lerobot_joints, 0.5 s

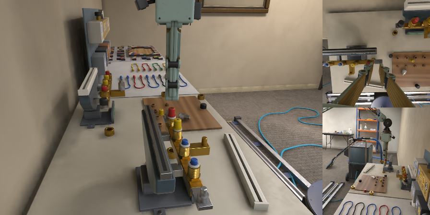R joints -6 56 69 1 55 15, 1000 106 191, 0 1 -100, -17 -99 -1, 24. Torso joints 191. Base. Camera 1117 660 379, -15 -91 -39, -99 16 1
{"j1.pos": -6.0, "j2.pos": 56.3, "j3.pos": 68.7, "j4.pos": 0.7, "j5.pos": 55.0, "j6.pos": 15.4, "grip.pos": 14, "t1.pos": 191.1, "forward.pos": 0.0, "left.pos": 0.0, "turn_left.pos": 0.0}

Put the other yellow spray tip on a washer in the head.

{"j1.pos": 0.9, "j2.pos": 56.9, "j3.pos": 71.9, "j4.pos": 0.1, "j5.pos": 51.2, "j6.pos": 23.0, "grip.pos": 14, "t1.pos": 191.1, "forward.pos": 0.0, "left.pos": -0.1, "turn_left.pos": 0.0}
